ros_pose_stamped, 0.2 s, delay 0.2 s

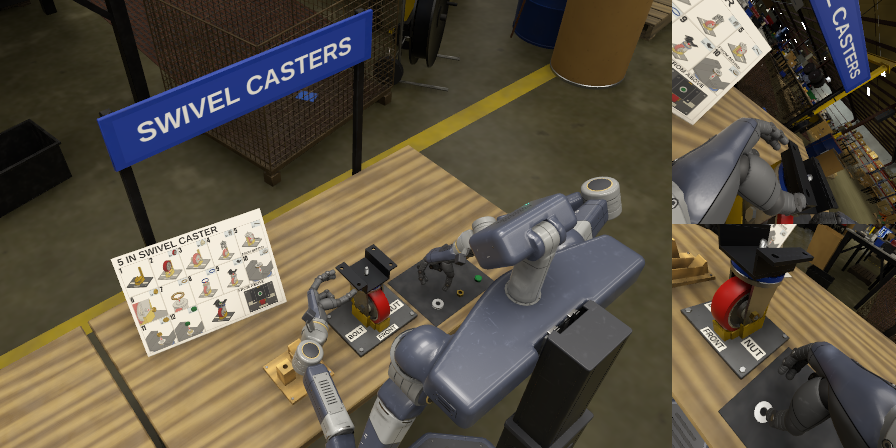R 370 -168 97, -15 19 -97, 94 34 -8, 48, tips 15 15 125, 23 78 125, 6 78 125, -10 40 66, -22 39 59. L 471 96 205, 3 -100 -1, -100 -3 9, 70, tips 15 -4 124, 24 -89 126, 7 -89 125, -10 -40 66, -21 -39 59. Base. Camera -310 731 1472, 55 -43 -72, -63 -78 -1
right_pose: {position: {x: 0.3703, y: -0.1683, z: 0.0968}, orientation: {x: -0.573, y: -0.811, z: -0.032, w: 0.117}}
right_gripper: {position: 0.0480}
right_thumb: {thumb_x: 0.0146, thumb_y: 0.0151, thumb_z: 0.1246}
right_index: {index_x: 0.0234, index_y: 0.0780, index_z: 0.1250}
right_middle: {middle_x: 0.0062, middle_y: 0.0783, middle_z: 0.1252}
right_ring: {ring_x: -0.0101, ring_y: 0.0400, ring_z: 0.0659}
right_little: {little_x: -0.0215, little_y: 0.0393, little_z: 0.0593}
left_pose: {position: {x: 0.4705, y: 0.0962, z: 0.2049}, orientation: {x: 0.531, y: -0.471, z: 0.482, w: 0.514}}
left_gripper: {position: 0.0700}
left_thumb: {thumb_x: 0.0153, thumb_y: -0.0039, thumb_z: 0.1243}
left_index: {index_x: 0.0239, index_y: -0.0889, index_z: 0.1257}
left_middle: {middle_x: 0.0066, middle_y: -0.0889, middle_z: 0.1255}
left_ring: {ring_x: -0.0097, ring_y: -0.0399, ring_z: 0.0661}
left_little: {little_x: -0.0211, little_y: -0.0386, little_z: 0.0592}
base: {forward: 0.0000, left: 0.0000, turn_left: 0.000}

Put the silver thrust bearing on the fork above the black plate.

right_pose: {position: {x: 0.3522, y: -0.1756, z: 0.0490}, orientation: {x: -0.466, y: -0.885, z: 0.000, w: 0.005}}
right_thumb: {thumb_x: 0.0147, thumb_y: 0.0155, thumb_z: 0.1242}
right_middle: {middle_x: 0.0062, middle_y: 0.0787, middle_z: 0.1251}
right_ring: {ring_x: -0.0102, ring_y: 0.0406, ring_z: 0.0658}
right_little: {little_x: -0.0209, little_y: 0.0386, little_z: 0.0595}
left_pose: {position: {x: 0.4700, y: 0.0969, z: 0.2050}, orientation: {x: 0.531, y: -0.470, z: 0.481, w: 0.516}}
left_gripper: {position: 0.0695}
left_thumb: {thumb_x: 0.0154, thumb_y: -0.0047, thumb_z: 0.1243}
left_index: {index_x: 0.0238, index_y: -0.0888, index_z: 0.1256}
left_middle: {middle_x: 0.0065, middle_y: -0.0885, middle_z: 0.1253}
left_ring: {ring_x: -0.0098, ring_y: -0.0406, ring_z: 0.0657}
left_little: {little_x: -0.0208, little_y: -0.0386, little_z: 0.0593}
base: {forward: -0.0001, left: -0.0001, turn_left: 0.000}
